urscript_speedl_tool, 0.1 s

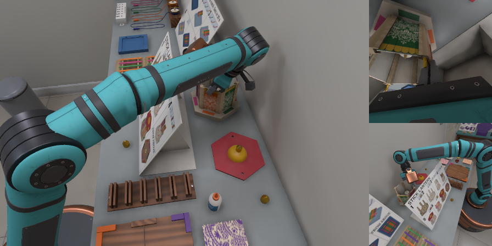R 81 566 582, -40 90 17, -39 0 -92, 3. Base. Camera 700, -2 79 61, 100 2 0

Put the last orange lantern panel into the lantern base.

speedl(in_tool([0.000, 0.000, 0.000, 0.00, 0.00, 0.00]), a=5)
rq_move(204)
set_base([0.000, 0.000, 0.00])
